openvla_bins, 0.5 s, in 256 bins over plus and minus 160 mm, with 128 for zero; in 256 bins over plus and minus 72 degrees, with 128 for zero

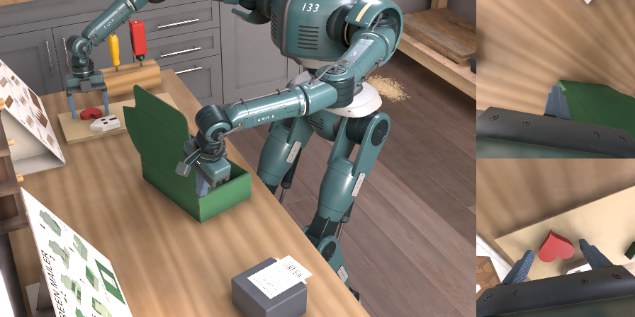R -457 -145 2113, 8 91 41, 97 -16 18, 89. L -83 71 1550, -15 69 71, -62 -62 47, 0. Base. Camera 1877, -2 -83 -56

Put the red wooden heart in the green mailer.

128 129 129 128 128 128 123 128 128 128 128 128 128 1 128 128 128
